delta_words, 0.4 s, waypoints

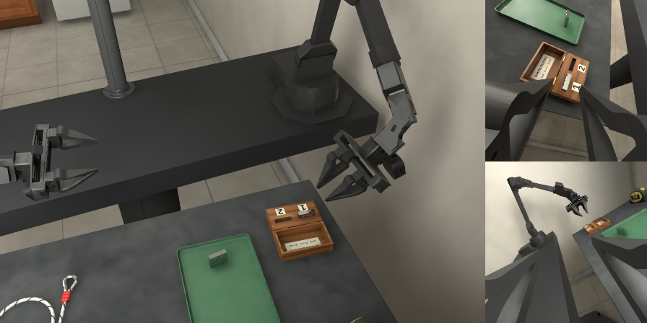R -310 587 711, 98 10 19, 16 27 -95, 66. L 141 678 694, -68 70 -21, -34 -6 94, 35. Camera 766, -2 65 76, 100 4 0

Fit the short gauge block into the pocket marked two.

L left 6 down 14 near 2 tipaway 0 open 1
